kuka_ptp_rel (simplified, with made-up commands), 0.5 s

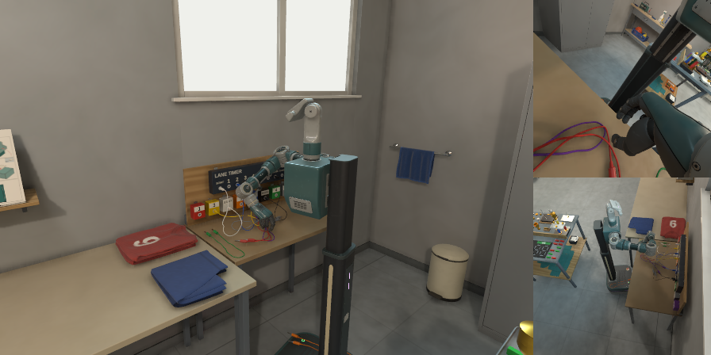R joints 91 22 -116 107 -60 82 76, 321 -39 883, 0 -16 -99, -100 -7 1, 28, tips 15 25 124, 23 69 125, 6 68 125, -10 40 66, -22 39 59. Torso joints 708. Base. Camera -601 1145 1556, 59 -76 -26, -79 -61 0

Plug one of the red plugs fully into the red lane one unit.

PTP_REL {A1 3.14, A2 -5.04, A3 2.01, A4 1.27, A5 -1.78, A6 8.91, A7 -11.59}
GRIP(28.1)
